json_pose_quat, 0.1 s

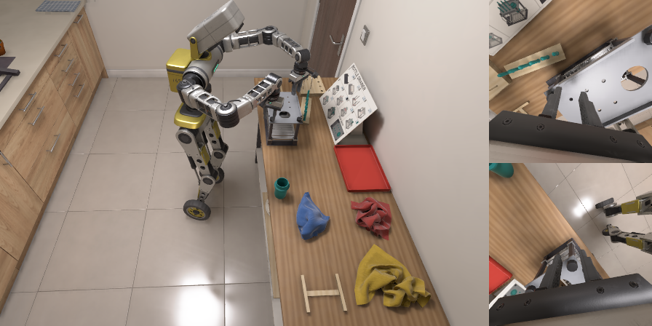R 429 -142 228, 0 0 -100, -99 14 0, 33. L 529 108 228, 0 0 -100, -52 -85 0, 34. Base. Camera 561 -1319 1238, -13 64 -76, 97 24 3
{"right": {"position": [0.429, -0.142, 0.228], "rotation": [0.001, 0.658, -0.753, 0.002], "gripper": 0.033}, "left": {"position": [0.529, 0.108, 0.228], "rotation": [0.000, 0.963, -0.270, 0.000], "gripper": 0.034}, "base": [0.000, 0.000, 0.000]}

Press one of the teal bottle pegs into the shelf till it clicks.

{"right": {"position": [0.429, -0.143, 0.228], "rotation": [0.001, 0.658, -0.753, 0.001]}, "left": {"position": [0.529, 0.107, 0.228], "rotation": [0.000, 0.962, -0.274, 0.000]}, "base": [0.000, 0.000, -0.097]}
